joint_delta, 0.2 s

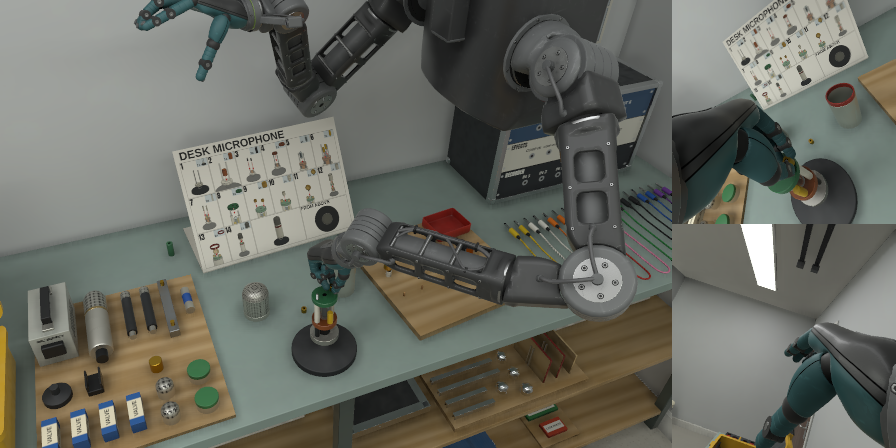R joints 36 15 -29 128 -6 -67 44, 582 -62 629, 76 31 -57, 61 -7 79, 96, tips 15 -12 123, 21 106 124, 4 106 125, -13 107 122. L joints 22 51 -55 117 61 -52 -25, 377 113 185, 0 1 -100, -28 96 1, 2, tips 14 -38 124, 24 -56 126, 6 -55 125, -10 -42 56. Torso joints 603. Base. Camera 734 885 1009, -33 -71 -62, -91 41 2

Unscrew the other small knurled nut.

Rt500500500 L403488550564239496835498t503488496i499506498m500504498r499500500 B500500500
